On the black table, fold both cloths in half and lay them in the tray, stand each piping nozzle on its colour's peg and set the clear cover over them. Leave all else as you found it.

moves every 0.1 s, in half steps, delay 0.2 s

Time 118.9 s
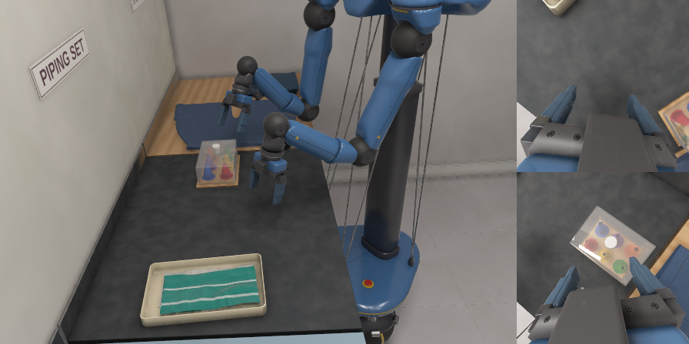C532 R460682614467588465427500569094e535685654 L491698528480598493432492573094e569679554

hold
hold
hold
hold
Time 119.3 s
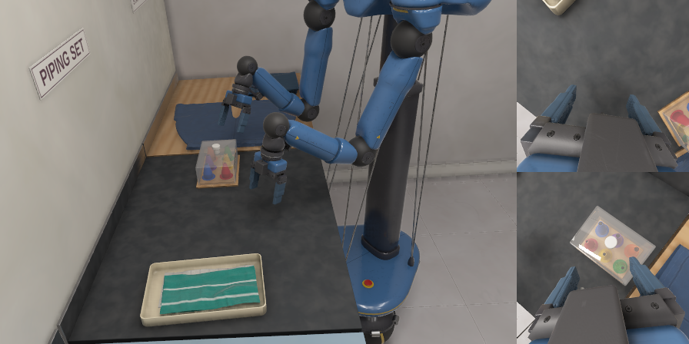C532 R460682615467587465427500569094e535685654 L491698528480598493432492573094e569679554

done
